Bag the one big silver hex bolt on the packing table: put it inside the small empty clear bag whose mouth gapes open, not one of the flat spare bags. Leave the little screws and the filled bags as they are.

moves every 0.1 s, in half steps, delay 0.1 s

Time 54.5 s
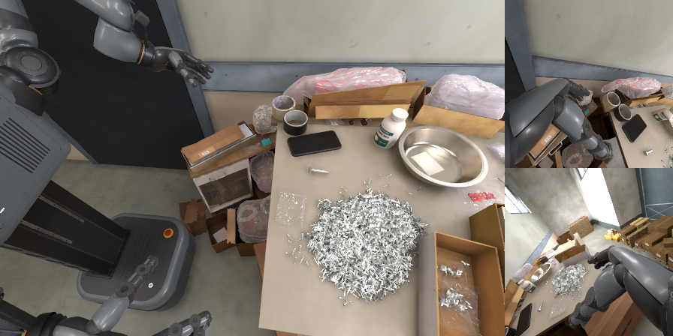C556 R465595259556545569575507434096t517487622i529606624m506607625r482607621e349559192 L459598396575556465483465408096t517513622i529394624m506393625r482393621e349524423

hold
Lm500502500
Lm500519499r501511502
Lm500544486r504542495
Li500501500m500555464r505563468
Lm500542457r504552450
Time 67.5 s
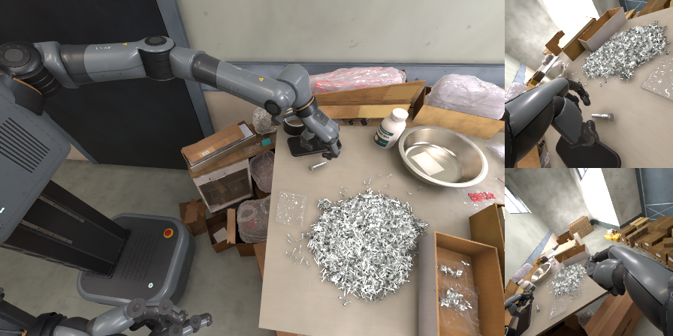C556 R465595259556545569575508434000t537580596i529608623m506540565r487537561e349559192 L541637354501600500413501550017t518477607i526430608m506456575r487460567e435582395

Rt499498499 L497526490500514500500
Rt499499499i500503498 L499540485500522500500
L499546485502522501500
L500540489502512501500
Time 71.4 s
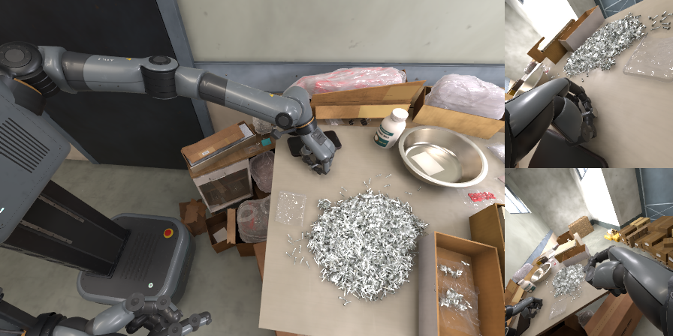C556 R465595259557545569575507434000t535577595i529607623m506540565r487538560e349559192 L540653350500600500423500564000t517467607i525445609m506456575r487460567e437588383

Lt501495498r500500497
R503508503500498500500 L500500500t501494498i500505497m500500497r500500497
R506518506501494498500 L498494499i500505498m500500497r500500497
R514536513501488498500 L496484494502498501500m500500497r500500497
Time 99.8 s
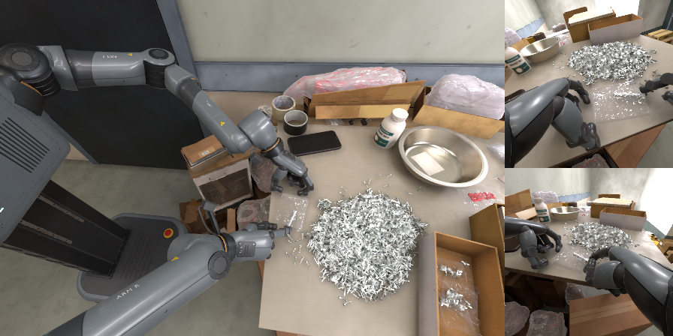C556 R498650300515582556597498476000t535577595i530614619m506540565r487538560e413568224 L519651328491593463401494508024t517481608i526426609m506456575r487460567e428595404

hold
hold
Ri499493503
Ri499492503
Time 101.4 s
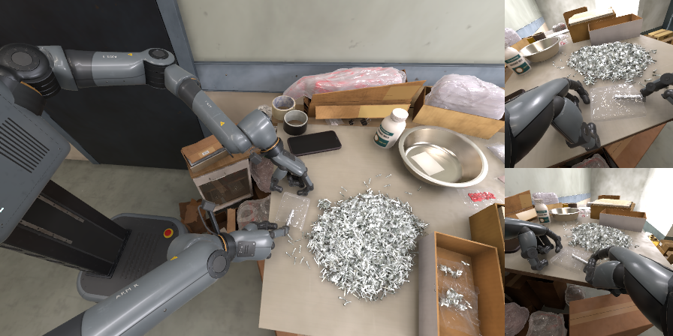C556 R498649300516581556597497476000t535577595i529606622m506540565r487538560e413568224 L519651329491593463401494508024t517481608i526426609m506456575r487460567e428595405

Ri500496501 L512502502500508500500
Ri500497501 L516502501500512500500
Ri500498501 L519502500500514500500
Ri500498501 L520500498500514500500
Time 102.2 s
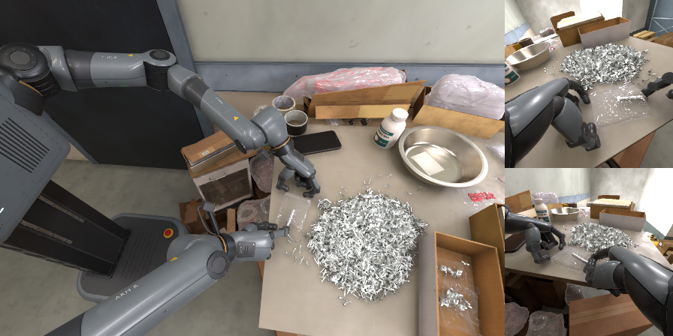C556 R498649300516581556597497476000t535577595i529609621m506540565r487538560e413568224 L523651327486593465403494522024t517481608i526426609m506456575r487460567e431593400

Ri500498501 L500502494
hold
hold
hold
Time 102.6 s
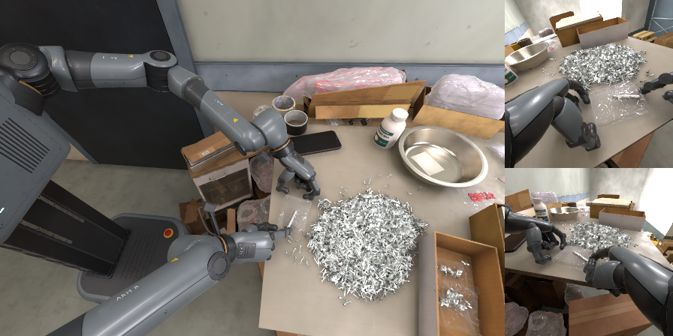C556 R498650300516582556597498476000t535577595i530613620m506540565r487538560e413568224 L523651326486592465403494522024t517481608i526426609m506456575r487460567e431594399

Ri499493503
hold
Ri499492503
Ri499490503
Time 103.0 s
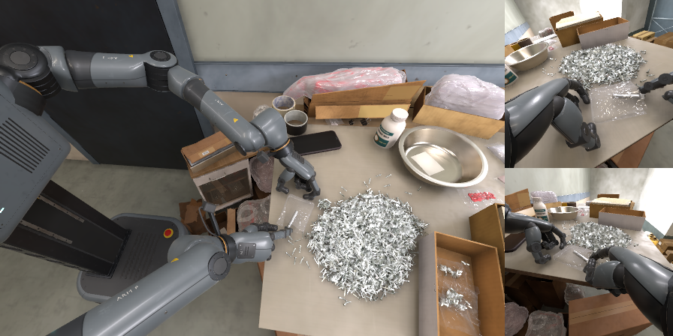C556 R498650299515582556597498476000t535577595i530614619m506540565r487538560e413568224 L523651326486593465403494522024t517481608i526426609m506456575r487460567e431594399

L502502501
Ri499490503
Ri499491503
Ri499491503 L502502501
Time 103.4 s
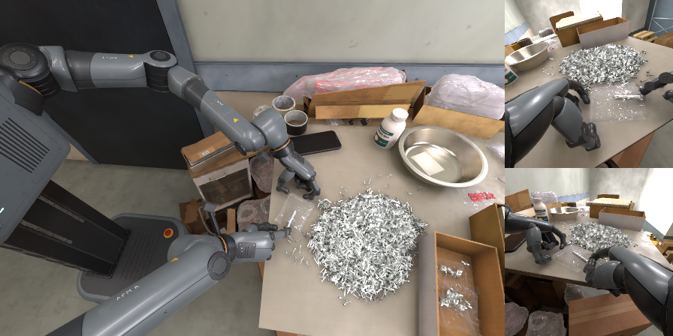C556 R498650300516582556597498476000t535577595i530611620m506540565r487538560e413568224 L523651326486593465403494522024t517481608i526426609m506456575r487460567e431594399

hold
Ri499491503
Ri499492503
hold
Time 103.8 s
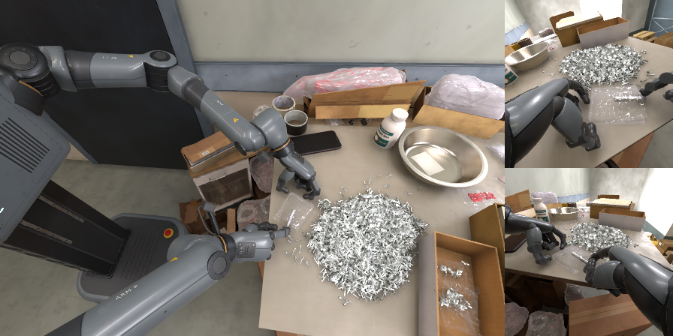C556 R498649300516581556597498476000t535577595i529608621m506540565r487538560e413568224 L523651326487593465403494522024t517481608i526426609m506456575r487460567e431594399

hold
Ri500496502
hold
Ri500497501 L502502501
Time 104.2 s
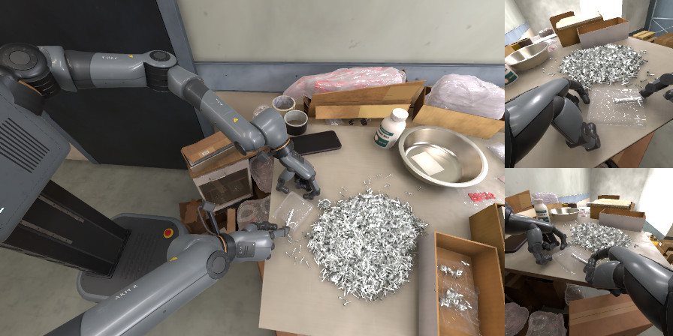C556 R498649300516581556597497476000t535577595i529607622m506540565r487538560e413568224 L523651326487593465403494522024t517481608i526426609m506456575r487460567e431594399

Ri500496501
hold
Ri500498501 L501504504
R497514501i500499501 L500504511
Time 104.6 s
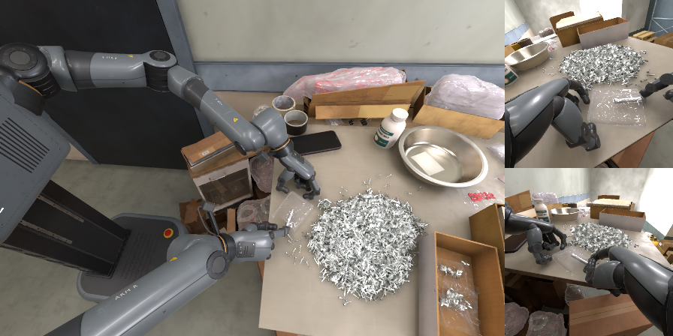C556 R498649300516581556597497476000t535577595i529607622m506540565r487538560e413568224 L523651327487593465403494522024t517481608i526426609m506456575r487460567e431594399

Ri500499500 L504502518
Ri500498501 L507502522
R495510502i500497501 L514502520
Ri500495502 L520500515
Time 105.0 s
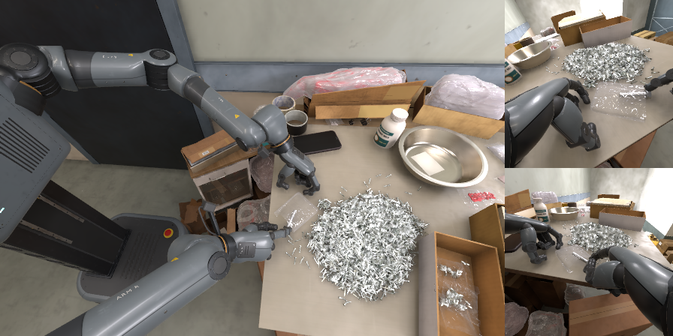C556 R498649300515582556597498476000t535577595i530613620m506540565r487538560e413568224 L524652331486592464403494522024t517481608i526426609m506456575r487460567e430594400

L524500504
L525502496
L522500493
Ri499494502 L517500493
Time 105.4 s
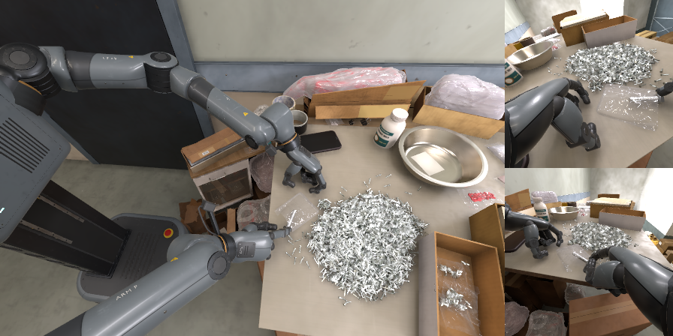C556 R498649300515582556597498476000t535577595i530612620m506540565r487538560e413568224 L528652331486592464403494522024t517481608i526426609m506456575r487460567e432593397

L510502497
Ri499493502
L502500501
Ri499494502
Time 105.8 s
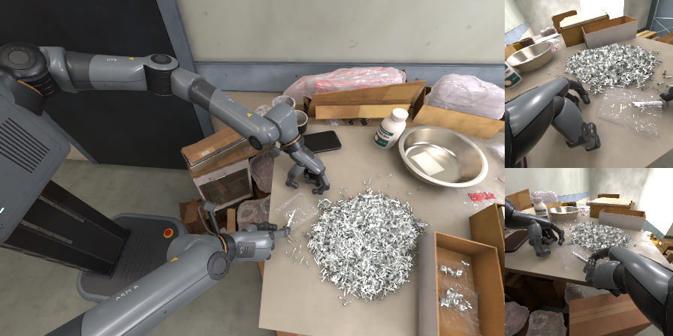C556 R497649300515582556597498476000t535577595i529610620m506540565r487538560e413568224 L530652330486592464403494522024t517481608i526426609m506456575r487460567e433593394

R497510501
hold
hold
hold
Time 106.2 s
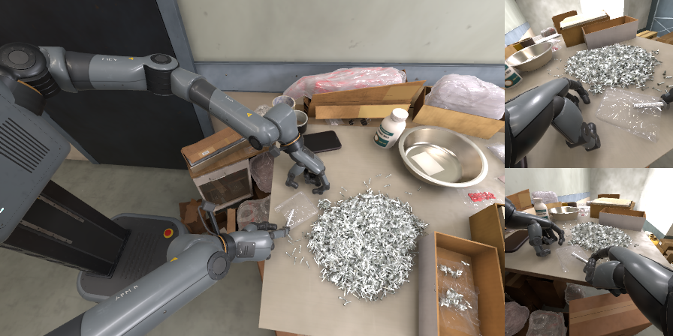C556 R497649300515582556597498476000t535577595i529609621m506540565r487538560e413568224 L530651330486592464403494522024t517481608i526426609m506456575r487460567e433593394

L505502504500490500500t500495500i500505500
L510502508500480500500e500494506
L514502509500472500500i500505500
Ri500497502 L518500508500466500500t500498500i500505500
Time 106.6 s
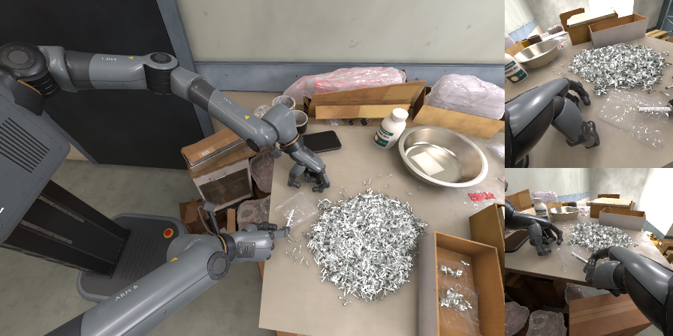C556 R497649300515582556597498476000t535577595i529608621m506540565r487538560e413567224 L531651332490593463401494512018t517477608i526430609m506456575r487460567e433593395

L519502500500464500500
Ri500497501 L518502490500466500500t500498500
Ri500497501 L513502481500470500500t500497500
L508502477500478500500t500498500
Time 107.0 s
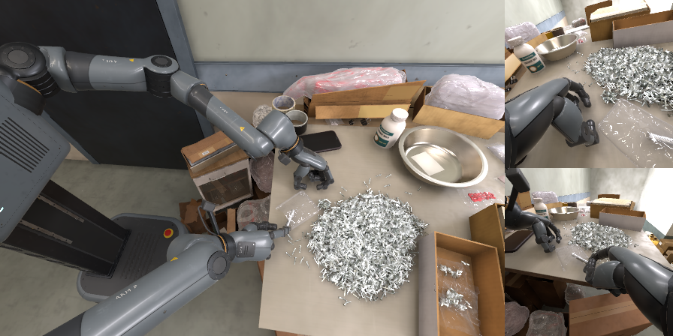C556 R498649300515582556597498476000t535577595i530610621m506540565r487538560e413567224 L535651330500592462401494484013t517475608i526434609m506456575r487460567e433594391

L500502481500488500500t500500499i500503499m500500499r500500499
L493502485t500499500i500501500m500500501r500499500
L485502495500508500500t500499500i500501500m500499500
L482502502500518500500i500499500m500500501r500500501
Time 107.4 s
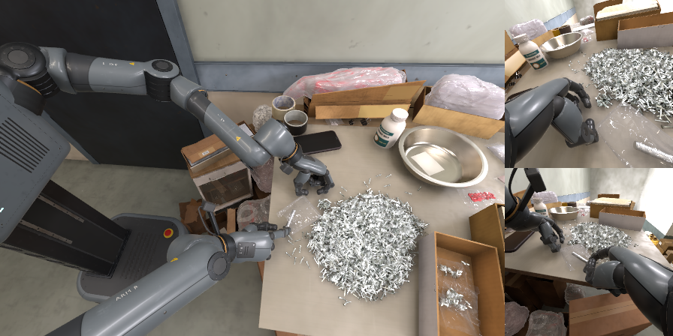C556 R498649300515582556597498476000t535577595i530611621m506540565r487538560e413567224 L535652327502592462402494479011t518473607i526436609m506456575r487460566e433595390

L480502504500522500500i500499500
L480502502499524502500
L479502499499524502500e497488520
Ri500495501 L481500500500524500500
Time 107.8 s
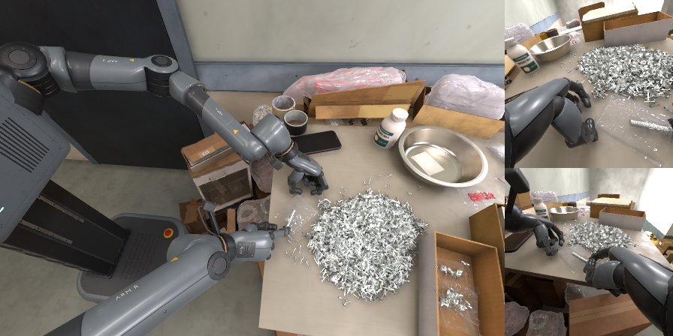C556 R498649300515582556597498476000t535577595i530611620m506540565r487538560e413567224 L529652327495592462400494498010t518473608i526435609m506456575r487460567e432594396

L482500498500522500500
L484500497500518500500
Ri499495502 L485502495500516500500
Ri499495502 L487502495499516502500
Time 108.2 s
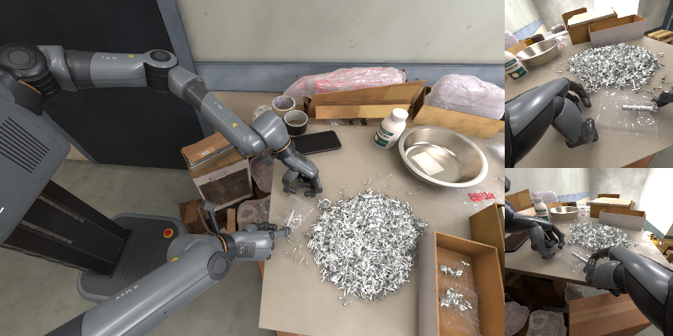C556 R497649300515582556597498476000t535577595i530610620m506540565r487538560e413568224 L526651327491593463401494511010t518473608i526435609m506456575r487460567e432593398

L491502497499514502500
L492500497500510500500
L496500499500506500500
hold
